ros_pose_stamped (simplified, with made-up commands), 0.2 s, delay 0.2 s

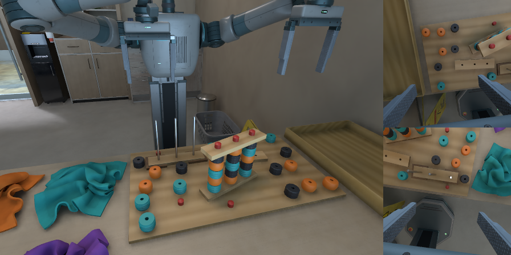R 505 -132 312, 0 0 -100, 0 -100 0, 128. L 658 310 357, 0 0 -100, 0 -100 0, 128. Base. Camera 1183 -169 495, -85 22 -48, 24 97 2
right_pose: {position: {x: 0.5055, y: -0.1316, z: 0.3116}, orientation: {x: 1.000, y: 0.000, z: 0.000, w: 0.000}}
right_gripper: {position: 0.1280}
left_pose: {position: {x: 0.6583, y: 0.3100, z: 0.3567}, orientation: {x: 1.000, y: 0.000, z: 0.000, w: 0.000}}
left_gripper: {position: 0.1280}
base: {forward: 0.0000, left: 0.0000, turn_left: 0.000}

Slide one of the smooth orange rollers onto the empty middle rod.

right_pose: {position: {x: 0.5038, y: -0.1309, z: 0.3126}, orientation: {x: 1.000, y: 0.000, z: 0.000, w: 0.000}}
left_pose: {position: {x: 0.6567, y: 0.3107, z: 0.3575}, orientation: {x: 1.000, y: 0.000, z: 0.000, w: 0.000}}
base: {forward: 0.0090, left: 0.0004, turn_left: -0.014}
